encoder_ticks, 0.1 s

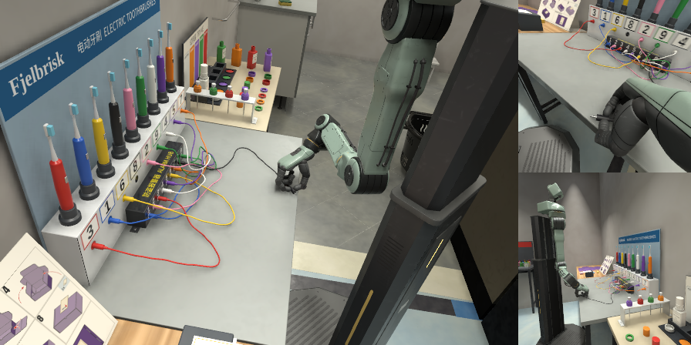R joints 33 -9 97 38 -107 -80, 317 -15 -3, -31 18 -93, 52 86 0, 2, tips 23 40 128, 25 68 130, 8 52 89, -13 49 80. Torso joints 746. Base. Camera -314 815 844, 55 -58 -60, -66 -75 11
2429,1943,3156,2479,834,1136,2,23,40,128,25,68,130,8,52,89,-13,49,80,746,0,0,2048

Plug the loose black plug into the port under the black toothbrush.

2428,1943,3151,2478,838,1134,0,23,47,124,25,61,126,8,52,86,-13,49,76,745,0,0,2048
